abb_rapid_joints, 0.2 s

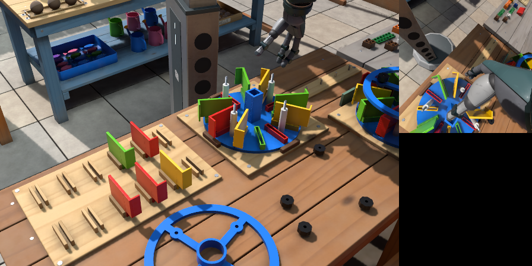R joints 98 51 84 56 -115, -50 -513 150, -56 -2 -83, 78 33 -53, 96, tips 15 -11 123, 21 102 125, 4 104 125. Torso joints 724. Base. Camera -522 -1352 680, 25 73 -64, 95 -32 0
MoveAbsJ [98.0,51.0,83.7,55.9,-114.7], vmax, fine, tool0;
g_MoveTo 96.0;
Set_thumb [15.4,-10.9,123.3];
Set_index [20.9,102.5,125.3];
Set_middle [4.3,104.0,125.5];
Set_torso [723.8];
Set_base [0.0,0.0,0.0];

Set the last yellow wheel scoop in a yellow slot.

MoveAbsJ [98.2,49.8,84.8,49.8,-94.7], vmax, fine, tool0;
Set_thumb [15.4,-10.7,123.3];
Set_index [21.0,103.5,124.8];
Set_middle [4.4,104.2,125.4];
